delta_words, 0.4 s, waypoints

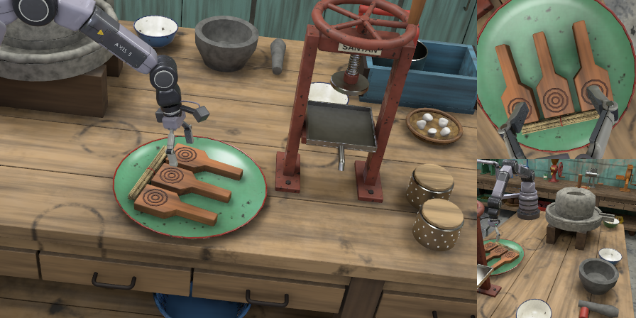R -39 958 1187, 24 97 -8, -34 0 -94, 79. Camera 1078, 6 63 77, 100 -9 0

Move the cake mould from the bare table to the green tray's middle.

R left 24 up 13 away 1 tipaway 1 tipleft 3 open 13
